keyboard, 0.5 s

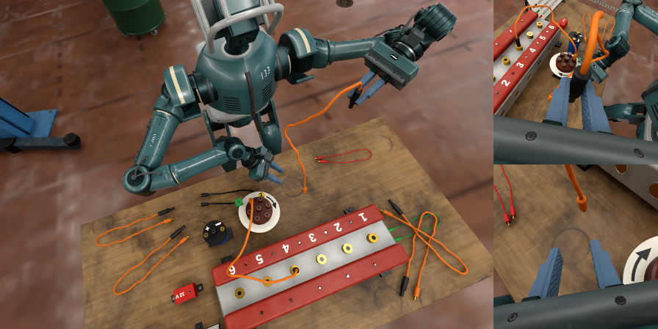R 63 778 322, 69 70 -17, -18 -6 -98, 35. L 241 464 397, -70 54 -47, -56 0 83, 15. Base. Camera 1711, -6 90 43, 100 7 0

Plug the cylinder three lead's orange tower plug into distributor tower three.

L> x15
